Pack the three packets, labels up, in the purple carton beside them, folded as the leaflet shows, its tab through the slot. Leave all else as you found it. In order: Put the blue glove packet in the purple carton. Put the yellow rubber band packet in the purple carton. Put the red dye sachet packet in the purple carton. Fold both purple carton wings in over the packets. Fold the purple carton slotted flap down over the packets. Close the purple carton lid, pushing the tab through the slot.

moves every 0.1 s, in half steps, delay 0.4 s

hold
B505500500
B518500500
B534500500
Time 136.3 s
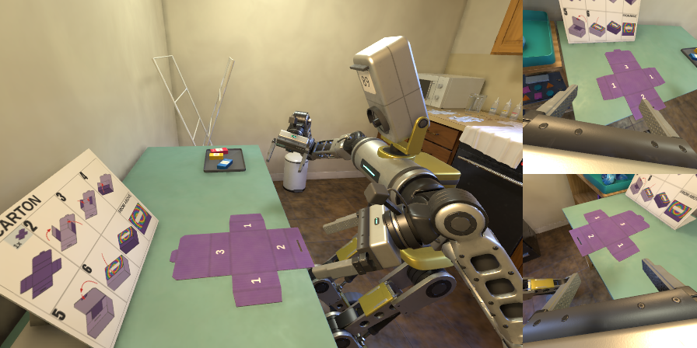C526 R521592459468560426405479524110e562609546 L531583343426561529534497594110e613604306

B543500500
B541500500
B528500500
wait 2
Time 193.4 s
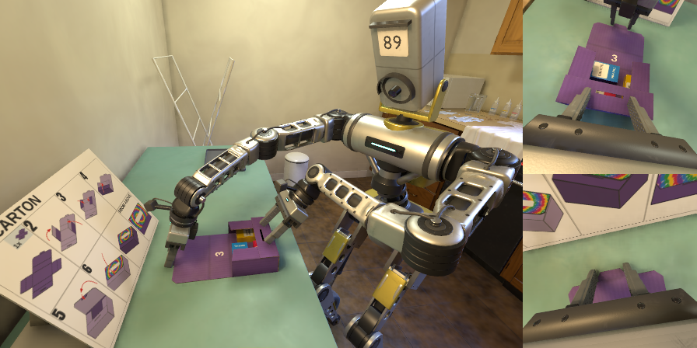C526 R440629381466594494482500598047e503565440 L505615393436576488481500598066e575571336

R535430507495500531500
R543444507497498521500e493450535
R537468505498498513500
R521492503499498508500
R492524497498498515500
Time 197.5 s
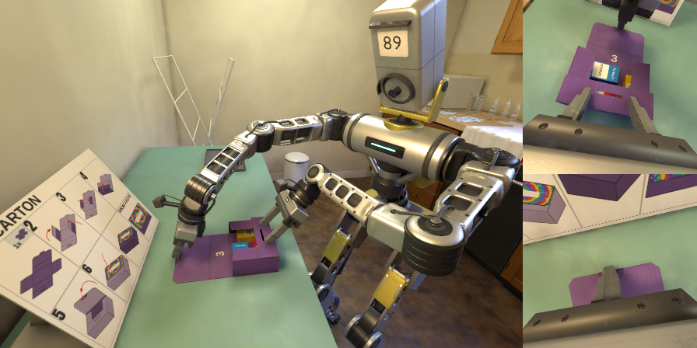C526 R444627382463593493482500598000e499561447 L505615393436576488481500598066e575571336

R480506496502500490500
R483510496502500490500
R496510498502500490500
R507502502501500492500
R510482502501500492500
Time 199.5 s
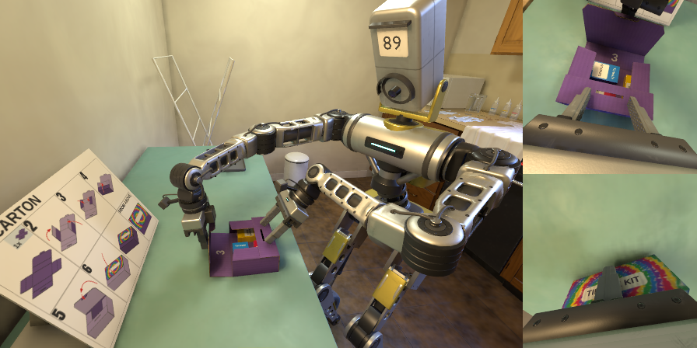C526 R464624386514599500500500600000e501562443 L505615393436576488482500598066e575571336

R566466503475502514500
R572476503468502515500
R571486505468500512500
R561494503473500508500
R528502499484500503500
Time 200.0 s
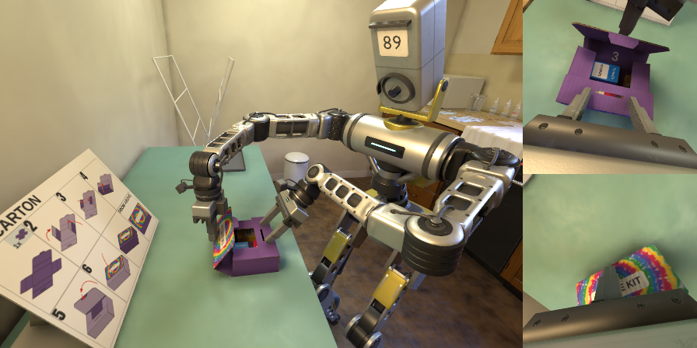C526 R472616388504599490516509598000e495556460 L505615393436576488481500598066e575571336

R497506497
hold
R496506498
hold
hold
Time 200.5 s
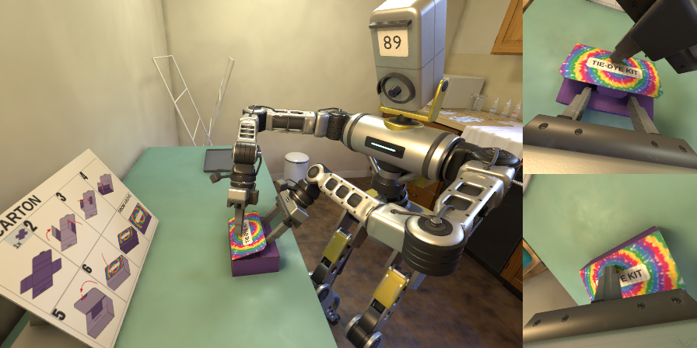C526 R487612388494594467515534593000e494555478 L505615393436576488481500598066e575571336

hold
R499508498499500498500
R499512498
R499512498
R502510499
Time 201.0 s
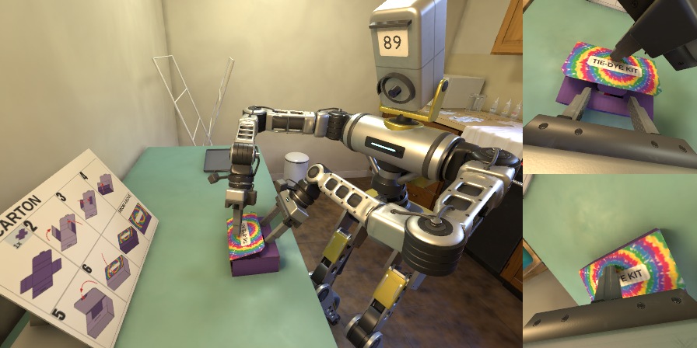C526 R486613388494594467515534593000e494556478 L505615393436576488481500598066e575571336

R508510501
R513508502
R508508501
R507510499
R506510500
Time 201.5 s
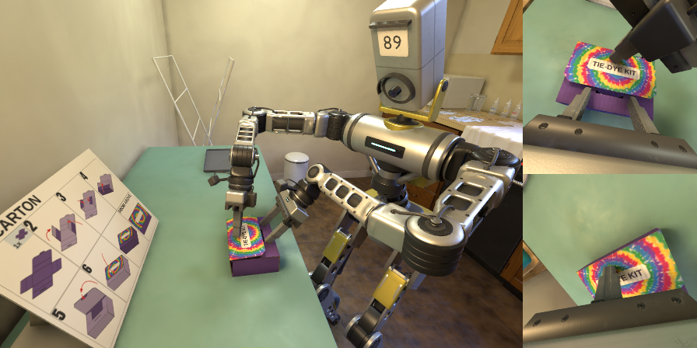C526 R486614388495594466516534593000e494557478 L505615393436576488481500598066e575571336

hold
hold
R504486502 L502496499
R502462509500500497530 L506474495500500497505
R491442532 L520448480e513466478
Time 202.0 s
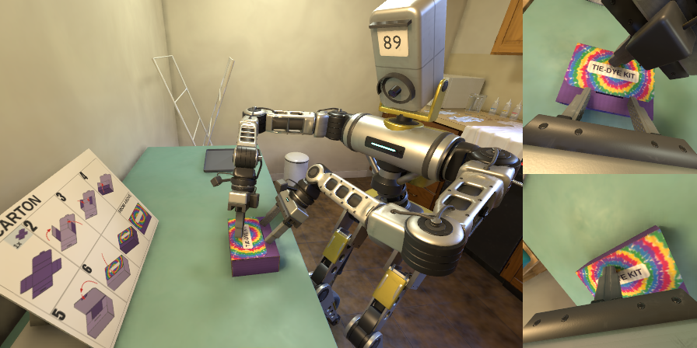C526 R487615388494594466515535592000e494557479 L505615393436576488481500598066e575571336

R483436563500500500540 L538436464500500500511e528456462
R475440581500500500532 L550438451
R475448583500500500524 L553446448502500499503
R479458569 L545456455
R484468551 L533468468499500498500
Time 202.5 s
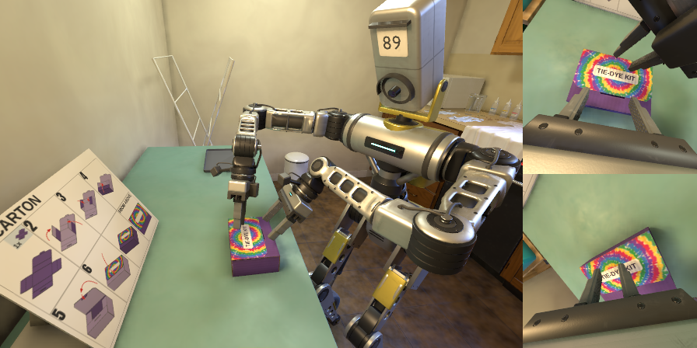C526 R487607393495594466516535592045e494554482 L508607390437576488481500598077e576568334

R493484528 L517484483
R498496510
hold
hold
hold
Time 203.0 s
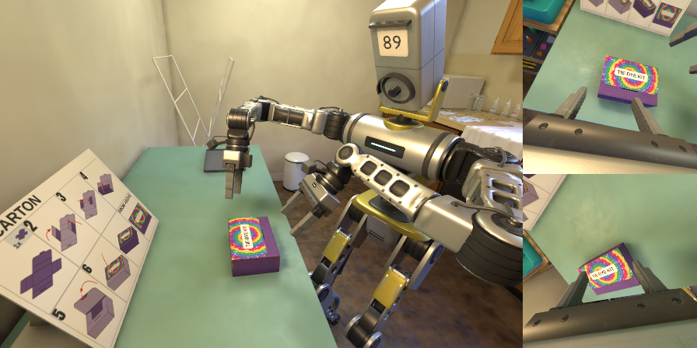C526 R481595411494594465516535592080e498551500 L519595379437577488482500598080e587560323

hold
hold
hold
hold
hold
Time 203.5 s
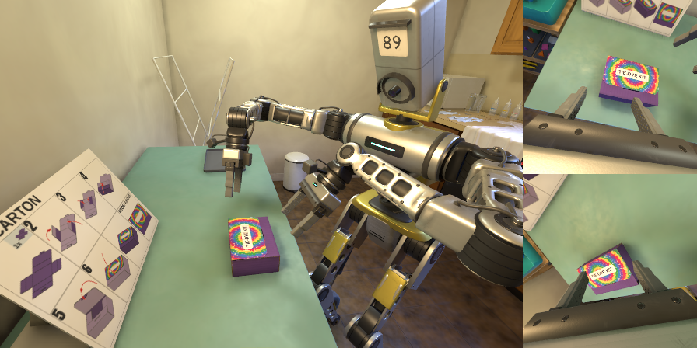C526 R481595411494594466516535592080e498551501 L519595379437577488481500598080e588560322

hold
hold
hold
hold
hold
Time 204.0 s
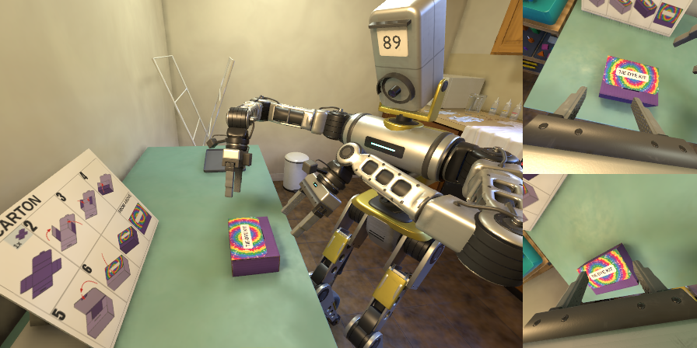C526 R481595411494594466516535592080e498551501 L519595379437577488481500598080e588560322

done
